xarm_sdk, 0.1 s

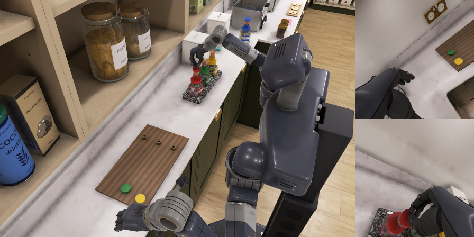R 524 -463 216, 0 0 -100, 95 -32 0, 0, tips 16 43 121, 23 56 123, 6 56 123, -10 40 65, -22 39 59. L 299 457 259, 0 0 -100, -100 0 0, 96, tips 15 12 123, 21 -106 124, 4 -106 125, -13 -107 122, -28 -104 102. Base. Camera 37 760 1047, 32 -66 -68, -90 -44 0
right.set_servo_cartesian([524.0, -463.1, 216.2, -179.8, -0.1, 71.4])
right.set_gripper_position(0)
right.move_thumb(16.1, 42.5, 121.1)
right.move_index(22.7, 55.9, 123.5)
right.move_middle(6.2, 56.3, 122.8)
right.move_ring(-9.7, 40.3, 65.1)
right.move_little(-21.5, 39.1, 58.7)
left.set_servo_cartesian([298.9, 456.8, 259.3, 179.8, 0.0, -90.0])
left.set_gripper_position(850)
left.move_thumb(15.1, 12.0, 123.1)
left.move_index(21.1, -105.7, 124.2)
left.move_middle(4.0, -106.2, 125.3)
left.move_ring(-12.5, -106.9, 121.5)
left.move_little(-28.1, -104.4, 102.2)
base.move(0.0, 0.0, 0.0)

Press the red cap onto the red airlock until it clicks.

right.set_servo_cartesian([524.0, -463.1, 216.1, -179.8, -0.1, 71.4])
right.set_gripper_position(63)
right.move_thumb(15.1, 32.5, 124.1)
right.move_index(23.7, 60.9, 125.5)
right.move_middle(6.2, 61.3, 124.8)
right.move_ring(-9.7, 40.3, 66.1)
right.move_little(-21.5, 39.1, 59.7)
left.set_servo_cartesian([299.1, 456.8, 259.2, 179.8, -0.1, -90.0])
